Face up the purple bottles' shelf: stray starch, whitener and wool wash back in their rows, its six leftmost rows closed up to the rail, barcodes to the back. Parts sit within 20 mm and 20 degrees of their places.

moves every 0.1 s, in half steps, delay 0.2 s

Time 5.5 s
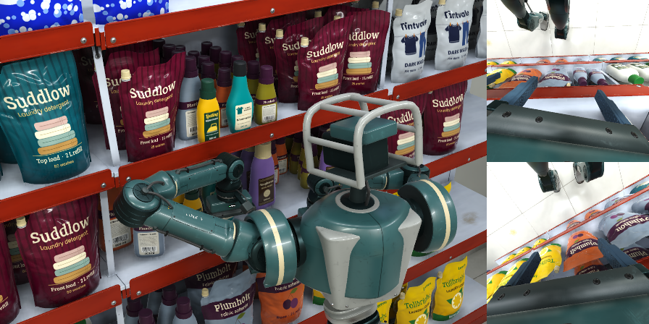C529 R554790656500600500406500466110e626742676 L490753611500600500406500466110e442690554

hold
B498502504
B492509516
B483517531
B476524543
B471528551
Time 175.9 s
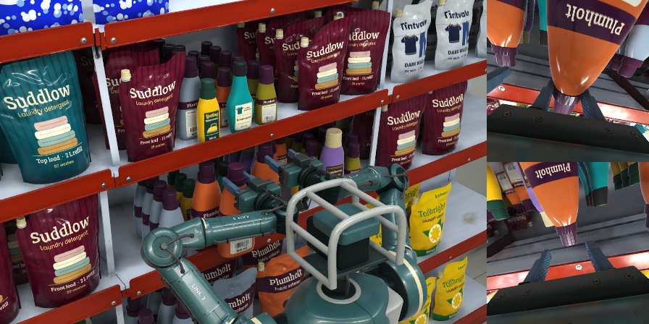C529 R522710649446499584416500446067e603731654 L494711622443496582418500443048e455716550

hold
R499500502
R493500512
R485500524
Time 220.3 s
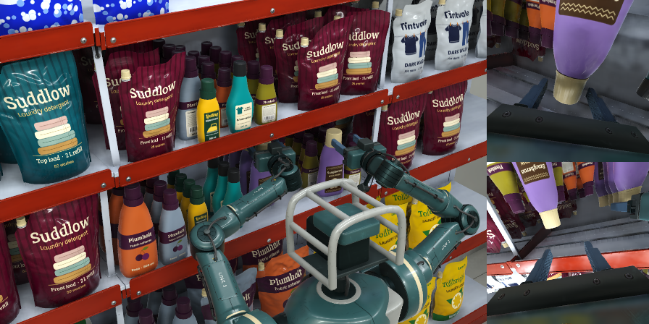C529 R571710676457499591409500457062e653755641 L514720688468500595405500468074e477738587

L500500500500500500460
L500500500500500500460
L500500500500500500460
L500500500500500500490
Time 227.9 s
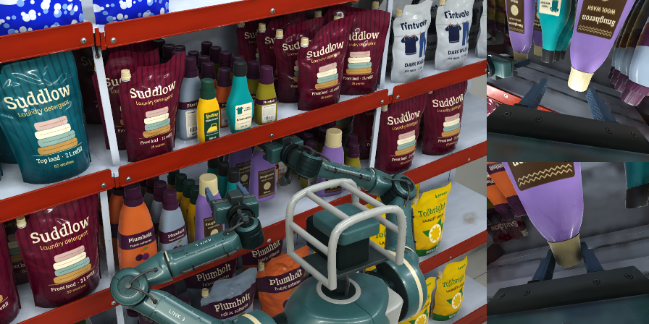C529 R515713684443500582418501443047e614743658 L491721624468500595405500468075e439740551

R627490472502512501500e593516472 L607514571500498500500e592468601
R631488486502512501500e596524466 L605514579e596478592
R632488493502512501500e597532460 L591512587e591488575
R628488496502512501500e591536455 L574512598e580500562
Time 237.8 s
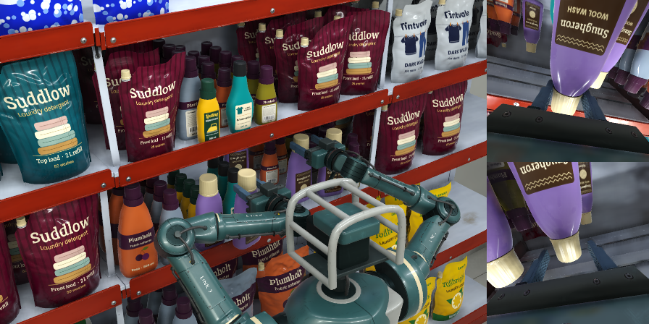C529 R543720691440500580420500440074e643756649 L499720626443500582418500443051e459715555

R454498434500502500500e451466523 L475496479500498500500e487492458
R426498448500504500500e418458537 L487498491e495494481
R411500467e401458539 Le499498493
R406498501500502500500
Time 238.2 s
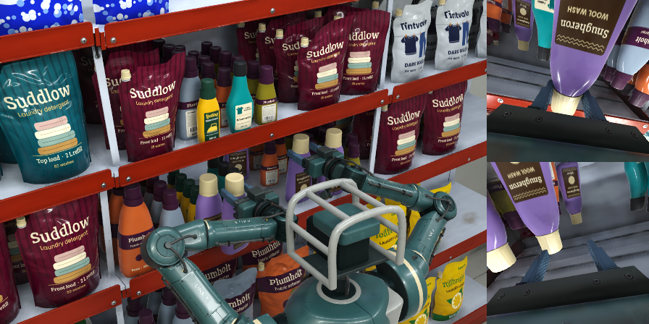C529 R535720678442500581419500442074e634750653 L493720621442500582418500442051e456713545

R410498535500502500500
R413500571
R418500594e435502514
R422502608e440502510
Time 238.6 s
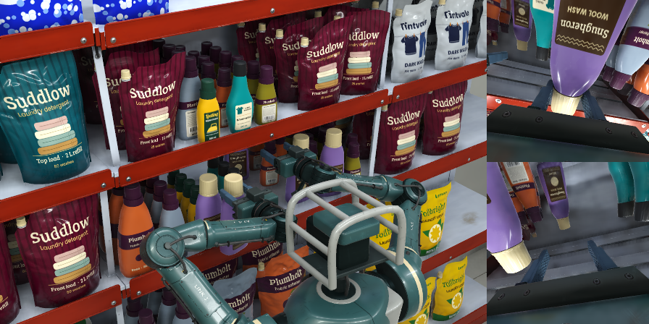C529 R516720684443500582418500443074e615747659 L492720621442501582418500442051e456713545

R428500606e441504508
R436502595e442506507 L500498500
R449500579e448504503
R465500556e463502500
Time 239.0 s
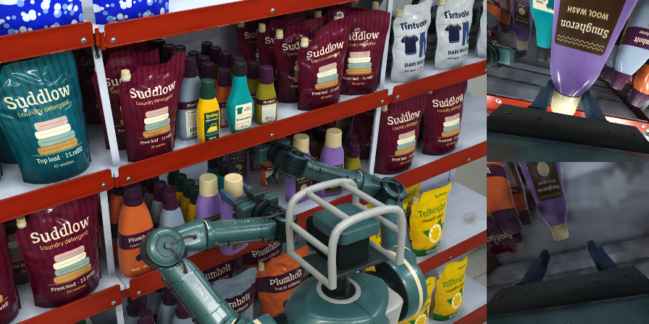C529 R500720705443500582418500443074e602747661 L492720621442501582418500442051e456713545

R480498532
R492498514
hold
hold
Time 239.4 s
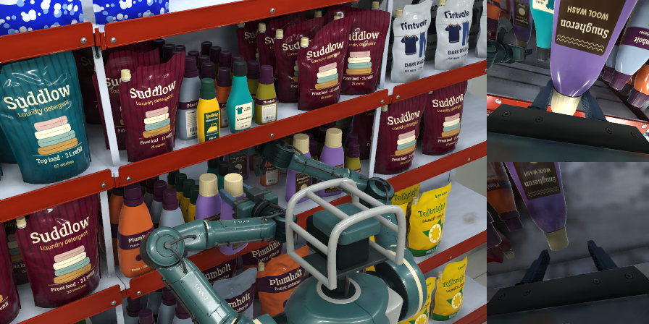C529 R494720714443500582418500443074e596747661 L492720621442501582418500442051e456713545

hold
R506500501500506500500
R510500503500514500500
R512498502500524500500
R515498502500528500500
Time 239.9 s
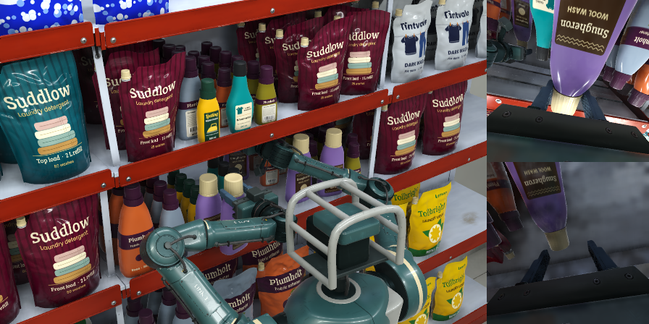C529 R495720714445500584416500445074e595747661 L493720621442500582418500442051e456713545

R513498501500524500500
R509498500500516500500
hold
R503500499
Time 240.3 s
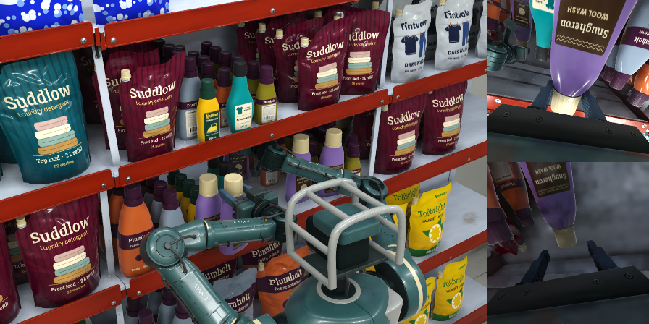C529 R497720714460500592408500460074e590745660 L492720621442500582418500442051e456713545

hold
R502500501
hold
hold
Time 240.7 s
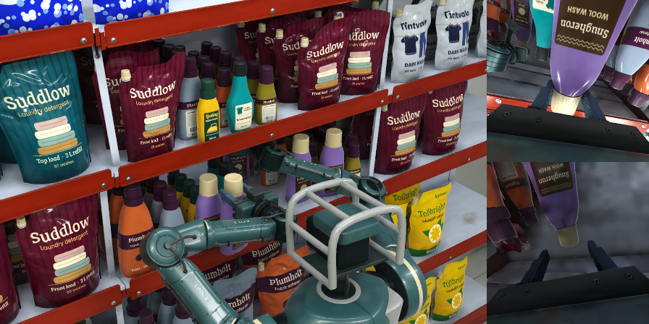C529 R498720714462500593407500462074e590745660 L493720621442500582418500442051e456713545

R491500504500492500500
R483500511500484500500
R480500519498484499500
R482498524500488500500
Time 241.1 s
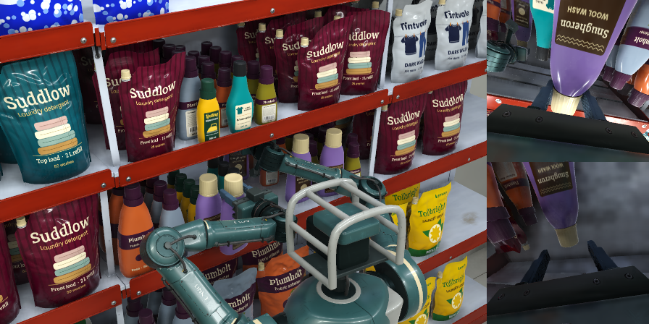C529 R497720715459500591409500459074e590746660 L492720621442500582418500442051e456713545

R486498529500500500500
R495500534500514500500e470490492
R494500540500516500500
R489498544500510500500
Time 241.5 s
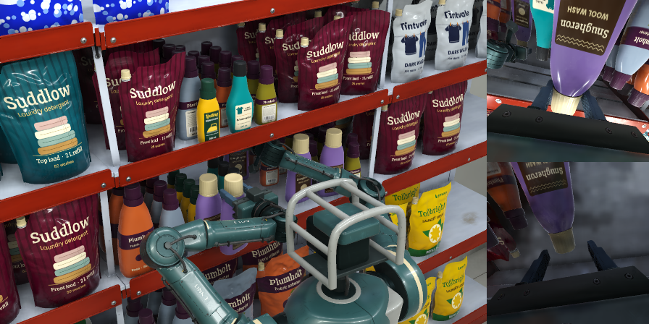C529 R493720721455501589411500455074e586746659 L493720621442501582418500442051e456713545

R489502537
R492500523500502500500
hold
hold
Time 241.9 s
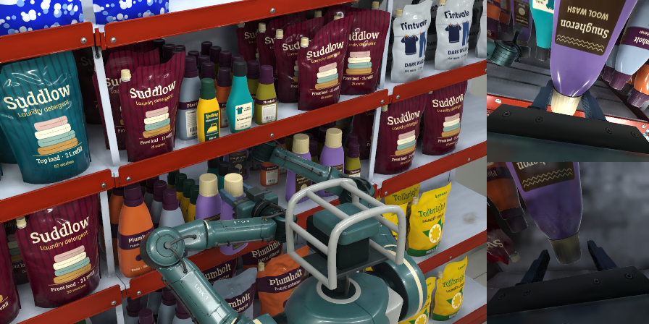C529 R491720729461501592408500461074e580746658 L492720621442501582418500442051e456713545

R502500501
R502500501500500500460
R500500500500500500460
R501500498500500500460
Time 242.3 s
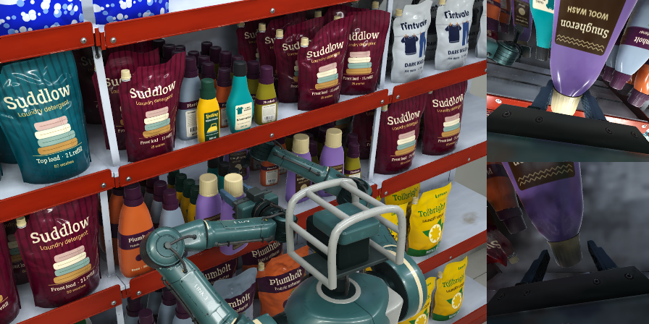C529 R491720730462501592408500462074e580746658 L492720621442500582418500442051e456713545

R501500498500500500460
R502500501500500500460
R502500501500500500490
R502500501500500500490
